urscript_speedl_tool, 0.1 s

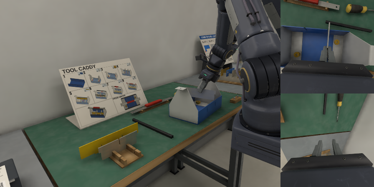R 463 185 1161, -21 86 46, -73 -45 51, 31. L 294 298 946, -31 90 30, 69 -1 73, 2. Base. Camera 1253, -2 30 95, 100 6 0

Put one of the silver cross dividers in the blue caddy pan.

speedl(in_tool([0.000, 0.000, 0.000, 0.00, 0.00, 0.00]), a=5) # right
rq_move(183) # right
speedl(in_tool([-0.020, -0.003, 0.029, -0.03, 0.11, -0.02]), a=5) # left
rq_move(255) # left
set_base([0.000, 0.000, 0.00])
